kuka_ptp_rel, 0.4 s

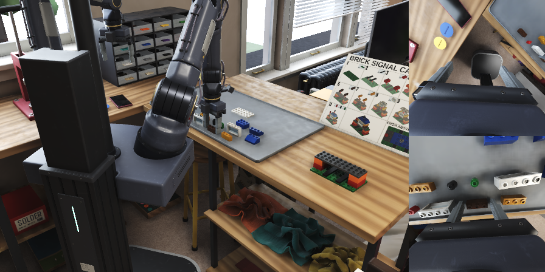R joints -11 40 -19 118 -21 23 50, 393 -218 23, 0 0 -100, -57 -82 0, 61. L joints -20 17 -9 98 -18 71 19, 433 187 268, 0 0 -100, 0 -100 0, 110. Torso joints 529. Base. Camera -863 -586 700, 84 27 -48, 29 -96 -3

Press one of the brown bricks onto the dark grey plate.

R: PTP_REL {A1 0.01, A2 0.03, A3 0.04, A4 -0.12, A5 0.05, A6 0.16, A7 -0.02}
R: GRIP(20.6)
